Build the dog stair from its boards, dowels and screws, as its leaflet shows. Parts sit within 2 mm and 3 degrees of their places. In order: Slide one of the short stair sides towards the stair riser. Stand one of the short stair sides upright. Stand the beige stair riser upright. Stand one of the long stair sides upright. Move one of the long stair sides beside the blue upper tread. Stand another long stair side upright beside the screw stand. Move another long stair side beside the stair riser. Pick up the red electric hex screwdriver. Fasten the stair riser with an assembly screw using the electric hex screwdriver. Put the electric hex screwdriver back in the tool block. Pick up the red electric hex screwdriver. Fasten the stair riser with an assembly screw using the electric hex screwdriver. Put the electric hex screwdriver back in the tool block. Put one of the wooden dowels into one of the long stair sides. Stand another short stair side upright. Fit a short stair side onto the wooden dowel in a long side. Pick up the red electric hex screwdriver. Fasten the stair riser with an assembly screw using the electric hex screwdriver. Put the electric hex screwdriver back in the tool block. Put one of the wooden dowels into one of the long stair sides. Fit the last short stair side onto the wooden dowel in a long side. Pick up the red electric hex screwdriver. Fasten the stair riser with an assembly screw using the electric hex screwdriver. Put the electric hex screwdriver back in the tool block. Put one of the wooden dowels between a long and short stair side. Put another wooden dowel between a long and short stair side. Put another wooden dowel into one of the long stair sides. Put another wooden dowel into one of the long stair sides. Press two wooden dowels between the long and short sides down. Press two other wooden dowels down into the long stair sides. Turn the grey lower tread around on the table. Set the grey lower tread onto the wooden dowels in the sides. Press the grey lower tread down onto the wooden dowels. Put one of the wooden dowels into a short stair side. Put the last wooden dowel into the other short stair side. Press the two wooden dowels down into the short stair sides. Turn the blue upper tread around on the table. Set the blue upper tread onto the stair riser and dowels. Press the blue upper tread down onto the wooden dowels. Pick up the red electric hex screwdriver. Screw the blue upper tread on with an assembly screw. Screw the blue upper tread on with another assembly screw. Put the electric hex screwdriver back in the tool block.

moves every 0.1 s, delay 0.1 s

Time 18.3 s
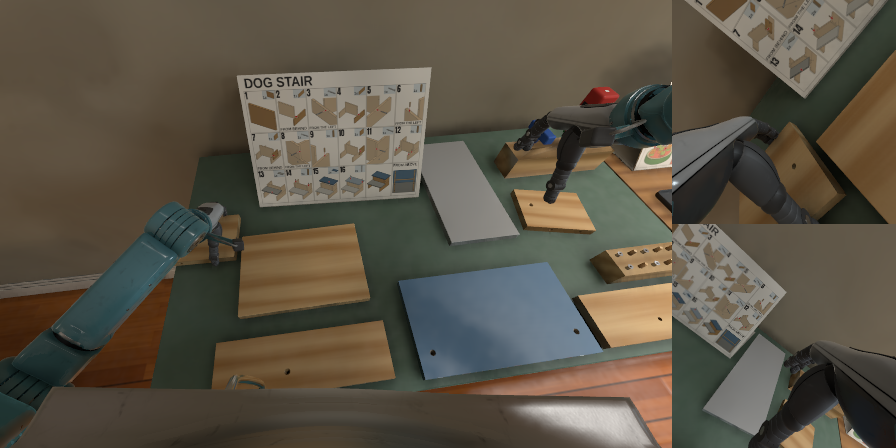C556 R587579332500600500501500600096t515488623i521606624m504606625e627569260 L435638333483599498513500401096t515518620i521388621m505389624e406598249

hold
Lt500496501i500504501m500505501
Lt499500500i500501500m500500501
Lt500501499i500499499m500499499
Lt500502499i500498499m500499499
Lt500502498i500498499m500498498
Lt500503498i500498498m500498498
Lt500507495i500492494m500490492
Lt500510494i500490493m500489491
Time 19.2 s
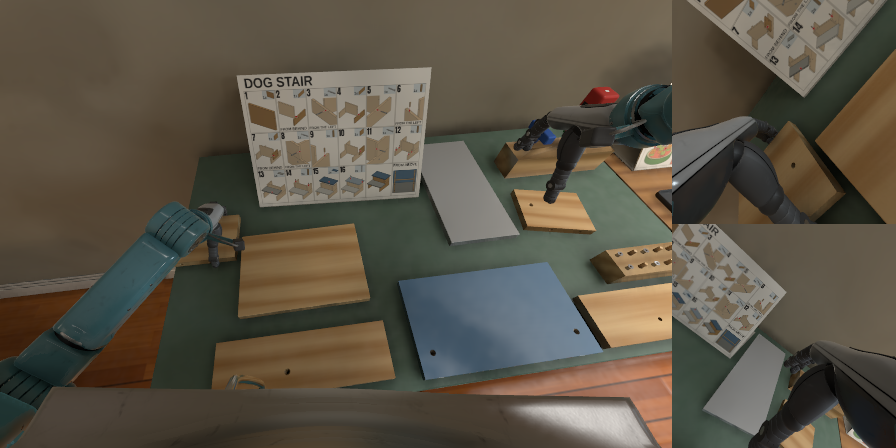C556 R587579332500600500501500600096t515488623i521606624m504606625e627569260 L435638333484599497514500401096t515521617i521385618m504385621e406598249

Li500493495
hold
Lm500499499
hold
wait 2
L500490500
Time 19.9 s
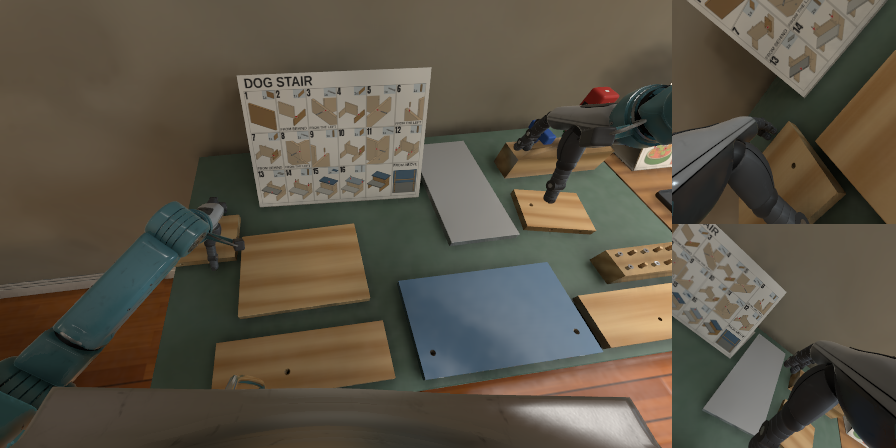C556 R587579332500600500501500600096t515488623i521606624m504606625e627569260 L435638333484599497514500401096t515531612i521376612m504375613e406598249

L500479500
L500470500
L500467500
L500470500
L500476501
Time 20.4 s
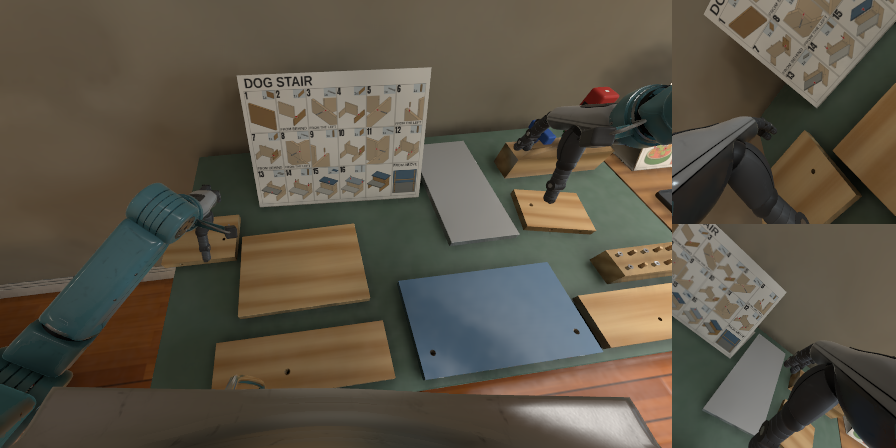C556 R587579332500600500501500600096t515488623i521606624m504606625e627569260 L435626333484599498514500401096t515531612i521376612m504375613e405597252

L500486500
hold
hold
hold
B500500504
B500501516
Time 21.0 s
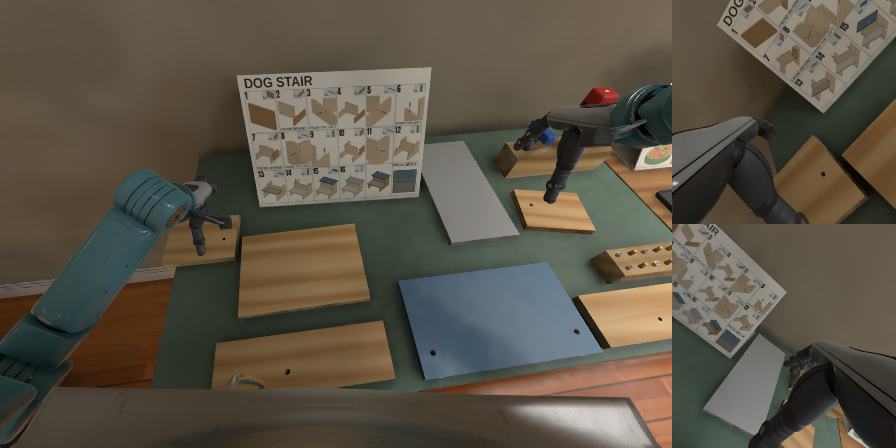C556 R587579332500600500501500600096t515488623i521606624m504606625e627569260 L435621333484599498514500401096t515531612i521376612m504375613e405596254

B500503532
B500504547
B500505559
B500506566
B500506568
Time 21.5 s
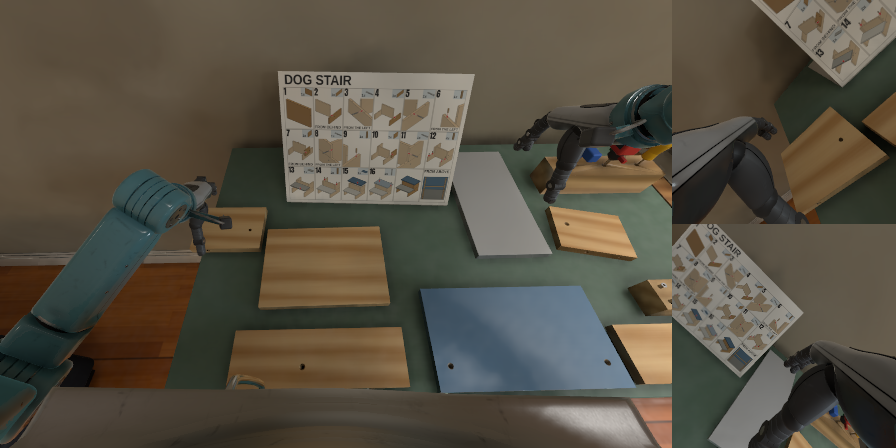C556 R587580332500600500501500600096t515488623i521606624m504606625e625569263 L435621333484599497514500401096t515531612i521376612m504375613e403596251

B500506565
B500505557
B500504545
B500503531
B500501515
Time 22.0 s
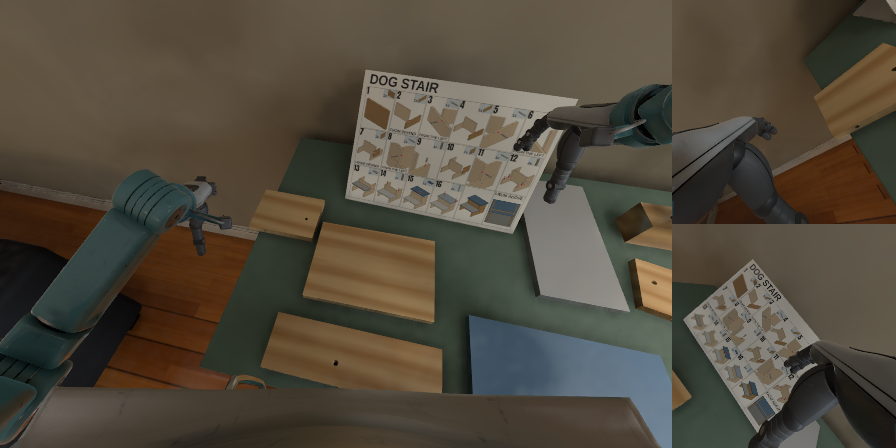C556 R587579332500600500501500600096t515488623i521606624m504606625e627569260 L435621333484599498514500401096t515531612i521376612m504375613e405596254

hold
hold
hold
hold
hold
